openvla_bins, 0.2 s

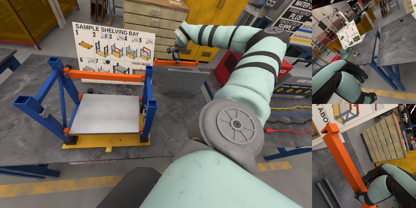R 125 -247 684, 19 67 72, -20 -69 70, 12, tips 13 28 104, 18 52 105, 3 52 105. L -557 234 36, -9 53 85, 72 62 -31, 34, tips 13 -16 104, 18 -62 105, 3 -63 105. Base. Head -49 45. Camera 1277, 17 -59 -79

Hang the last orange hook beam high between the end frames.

111 128 96 131 123 122 0 128 128 128 128 128 128 128 128 128 128 128 128 128 128 128 106 128 128 128 128 128 128 128 128 128 128 128 128 128 128
